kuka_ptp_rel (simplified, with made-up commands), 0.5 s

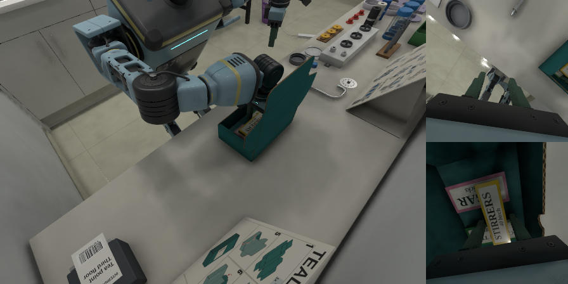R joints 133 11 -99 90 -83 82 -13, 511 5 32, 0 0 -100, -100 0 0, 54. L joints 153 65 -91 134 -65 100 -84, 360 267 172, 0 1 -100, 43 -90 -1, 51. Torso joints 266. Base. Camera 773 -435 595, -45 38 -81, 70 71 -5

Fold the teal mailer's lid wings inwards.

R: PTP_REL {A1 8.33, A2 4.84, A3 6.43, A4 1.72, A5 7.53, A6 9.24, A7 -2.31}
L: PTP_REL {A1 0.82, A2 -16.48, A3 -4.13, A4 -22.35, A5 -1.61, A6 -0.34, A7 23.70}
L: GRIP(43.6)
